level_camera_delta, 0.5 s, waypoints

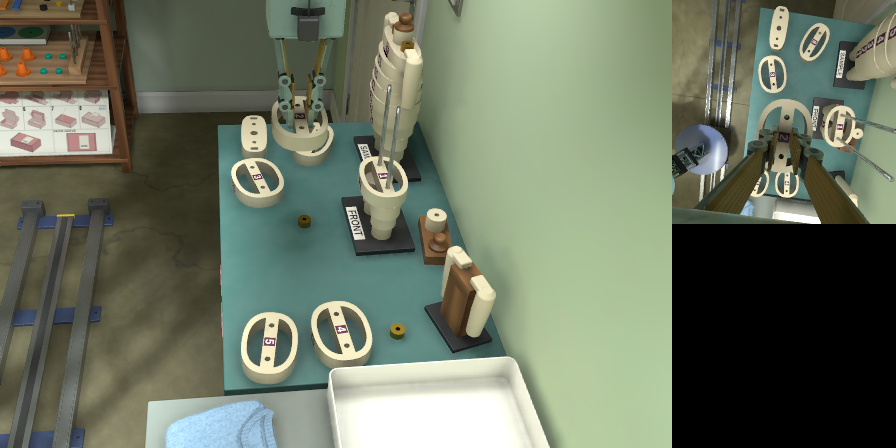R -17 724 1107, -1 100 -1, 99 1 14, 21. Base. Camera 1010, 4 66 75, 100 -7 0

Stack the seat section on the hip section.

R667417529500497499489 B500500500
